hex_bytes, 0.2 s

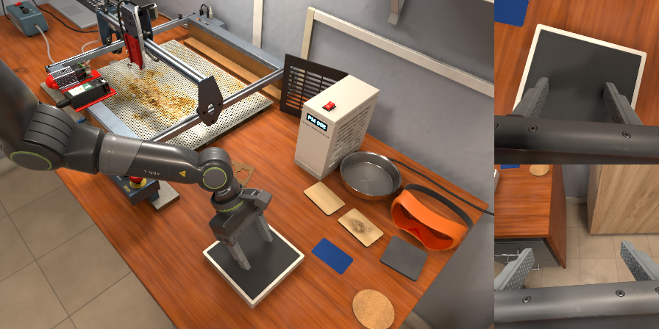R 36 475 -141, 54 68 50, 71 -5 -70, 110. L 31 669 382, 39 87 -29, -60 0 -80, 70. Camera 704, 1 73 68, 100 -2 0

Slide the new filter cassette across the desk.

7FF8007FF8008008000007778CE7D0800800800608
